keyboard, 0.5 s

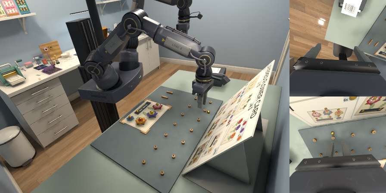R 206 460 618, -1 100 0, -65 0 -76, 25. L 211 294 1045, 0 100 0, -36 0 -93, 110. Base. Camera 522, -7 53 84, 99 13 0

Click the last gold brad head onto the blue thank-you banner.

R> d26 f11 s4
